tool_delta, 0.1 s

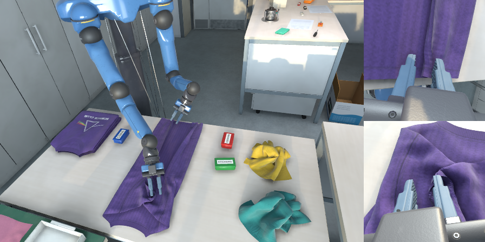R -183 877 604, 12 58 -81, -99 -1 -15, 26. L -114 882 1105, -55 81 -22, -83 -49 28, 26. Base. Camera 1713, -5 63 78, 100 8 0

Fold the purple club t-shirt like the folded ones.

R502496498501500499503 L501495497510499504503 B500500500
